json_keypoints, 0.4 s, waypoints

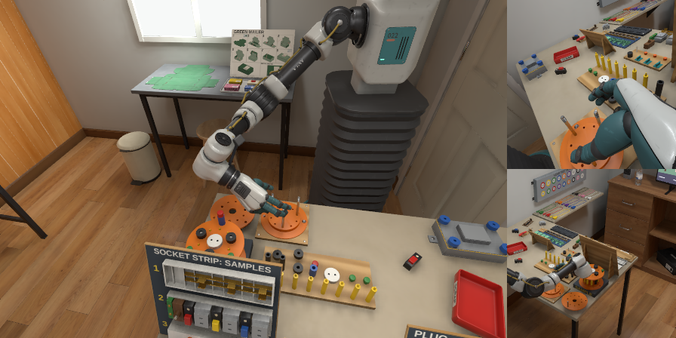R 438 -366 128, -36 68 -64, 88 47 0, 81, tips 15 -2 125, 24 93 125, 6 94 125, -10 40 66, -22 39 60. Base. Camera 954 -385 685, -76 -7 -65, -6 100 -4
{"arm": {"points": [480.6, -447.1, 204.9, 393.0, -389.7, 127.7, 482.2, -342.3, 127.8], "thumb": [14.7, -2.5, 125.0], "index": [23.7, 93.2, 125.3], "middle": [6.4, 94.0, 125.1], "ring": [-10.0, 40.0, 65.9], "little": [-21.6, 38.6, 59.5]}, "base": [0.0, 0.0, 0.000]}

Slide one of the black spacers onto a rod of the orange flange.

{"arm": {"points": [512.7, -428.6, 251.6, 449.1, -378.6, 157.7, 503.5, -347.8, 158.1], "thumb": [14.7, 17.8, 124.1], "index": [23.7, 72.4, 125.3], "middle": [6.4, 73.7, 125.1], "ring": [-10.0, 40.1, 66.1], "little": [-21.4, 38.7, 59.5]}, "base": [0.3, 0.5, -0.001]}
